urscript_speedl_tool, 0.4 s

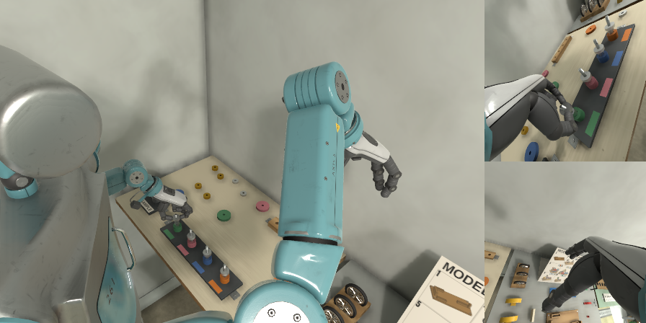R 201 375 440, 0 100 0, 98 0 22, 96, tips 15 -12 123, 21 106 124, 4 106 125. L -192 813 788, 0 100 0, -98 0 -19, 10, tips 18 -29 107, 18 -64 108, 6 -45 63. Base. Camera 1670, 2 59 81, 100 -3 0

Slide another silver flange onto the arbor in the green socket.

speedl(in_tool([0.000, 0.000, 0.000, 0.00, 0.00, 0.00]), a=5) # right
rq_move(0) # right
set_thumb([0.000, 0.000, 0.000]) # right
set_index([0.000, 0.000, 0.000]) # right
set_middle([0.000, 0.000, 0.000]) # right
speedl(in_tool([0.000, 0.000, 0.023, 0.00, 0.00, 0.00]), a=5) # left
rq_move(255) # left
set_thumb([0.000, 0.000, 0.000]) # left
set_index([0.000, 0.000, 0.000]) # left
set_middle([0.000, 0.000, 0.000]) # left
set_base([0.000, 0.000, 0.000])
